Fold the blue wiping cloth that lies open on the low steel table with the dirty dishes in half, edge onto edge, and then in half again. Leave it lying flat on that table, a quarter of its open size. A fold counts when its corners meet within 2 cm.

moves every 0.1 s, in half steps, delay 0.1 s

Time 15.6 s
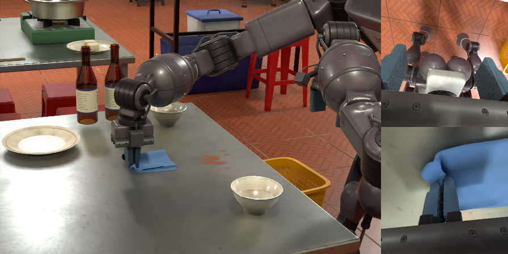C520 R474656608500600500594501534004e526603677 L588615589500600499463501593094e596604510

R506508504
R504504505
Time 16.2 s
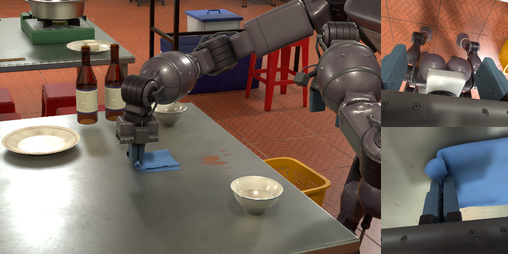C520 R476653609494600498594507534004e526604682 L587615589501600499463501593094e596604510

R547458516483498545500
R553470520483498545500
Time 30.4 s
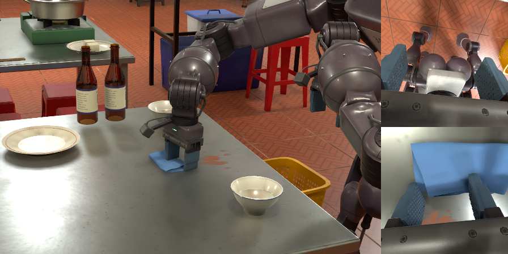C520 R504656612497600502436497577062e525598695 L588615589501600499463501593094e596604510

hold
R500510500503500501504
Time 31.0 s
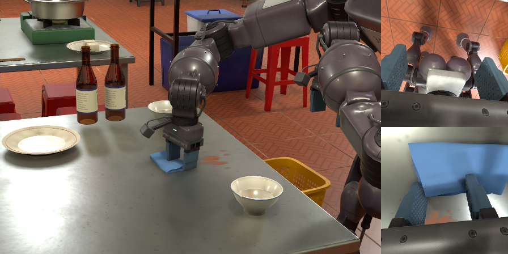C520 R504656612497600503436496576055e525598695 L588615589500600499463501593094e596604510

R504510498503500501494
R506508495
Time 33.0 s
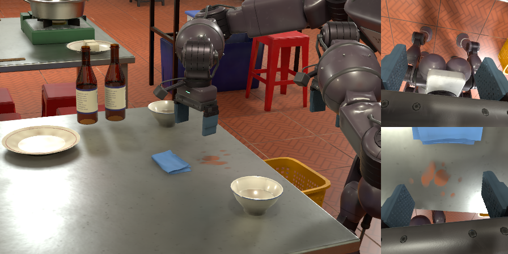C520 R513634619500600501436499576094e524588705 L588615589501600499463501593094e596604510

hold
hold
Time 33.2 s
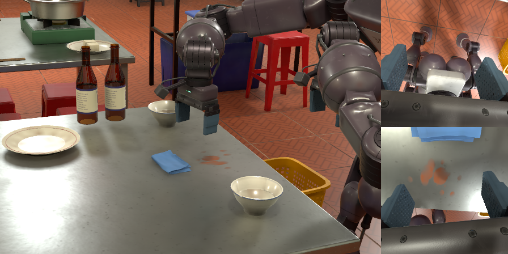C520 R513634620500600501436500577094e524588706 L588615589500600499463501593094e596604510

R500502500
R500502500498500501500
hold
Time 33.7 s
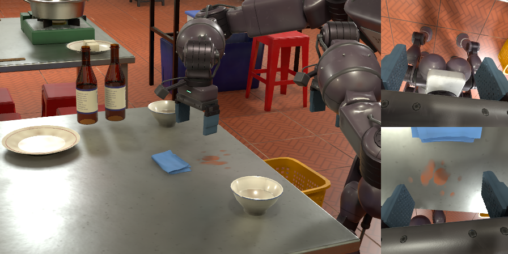C520 R513634620500600500436500577094e524588706 L588615589500600499463501593094e596604510

R500500500
hold
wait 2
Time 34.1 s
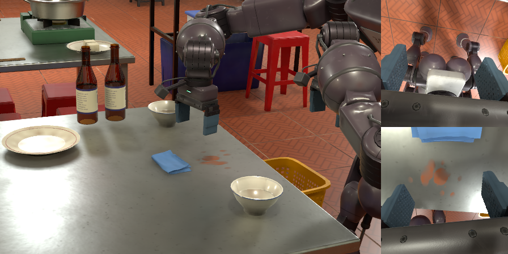C520 R513634620500600500436500577094e524588706 L588615589500600499463501593094e596604510

hold
hold
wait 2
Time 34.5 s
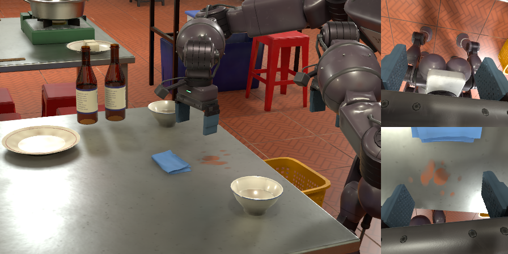C520 R513634620500600500436500577094e524588706 L588615589500600499463501593094e596604510

hold
hold
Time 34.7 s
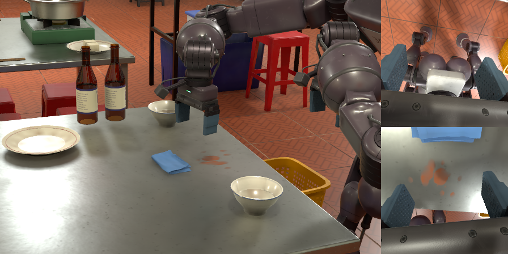C520 R513634620500600500436500577094e524588706 L588615589500600499463501593094e596604510

done
